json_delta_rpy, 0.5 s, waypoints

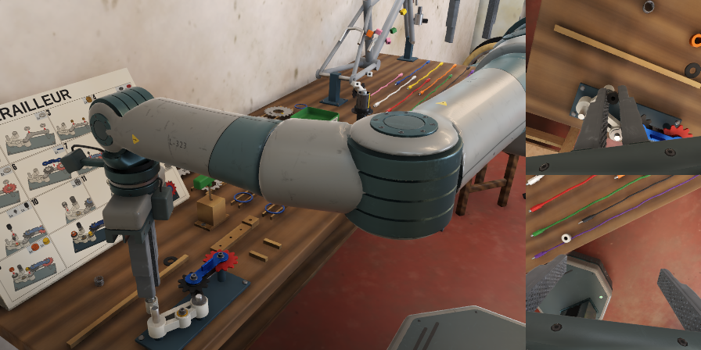R 327 -501 1009, 0 0 -100, -56 -83 0, 128. L 463 690 842, 0 0 -100, 50 -87 1, 15. Base. Camera 3 1075 1323, 49 -74 -46, -83 -56 0

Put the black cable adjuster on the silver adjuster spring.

{"right": {"position": {"x": -0.1, "y": -0.1, "z": 0.0}}, "left": {"position": {"x": -0.5, "y": 2.2, "z": -0.3}, "rotation": {"roll": 0.6, "pitch": 0.3, "yaw": -72.3}, "grip": 0.04}, "base": {"forward": 0.0, "left": 0.2, "turn_left": 0.0}}
